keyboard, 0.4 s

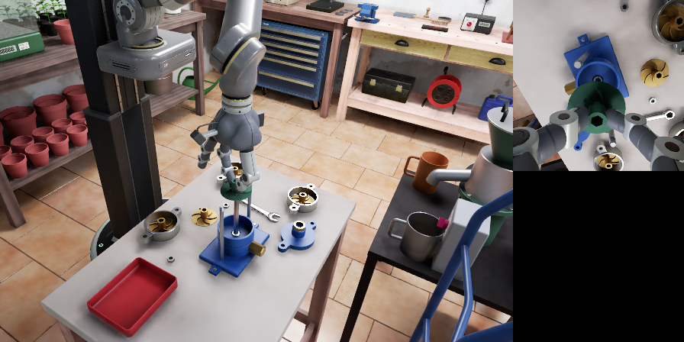R -23 493 662, 0 100 0, -58 0 82, 13, tips 0 -21 175, 30 100 175, 0 15 177, -30 97 175. Camera 713, 3 58 82, 100 -5 0

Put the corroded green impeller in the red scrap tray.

> a40 r24 s29 e5 x13
